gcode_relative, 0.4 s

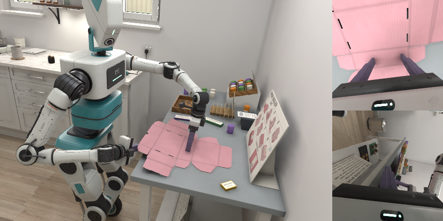R 306 -66 868, 31 90 -31, 10 30 95, 0. L 533 26 876, -10 0 -100, 0 100 0, 96. Base. Camera 623 -1055 1554, -19 89 -42, 97 24 7

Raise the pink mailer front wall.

T1 G91 G1 X24.5 Y2.3 Z78.3 A-0.8 B0.4 C4.0 S0.3
T2 G91 G1 X-0.3 Y0.1 Z-0.3 A0.0 B0.0 C0.0 S96.0
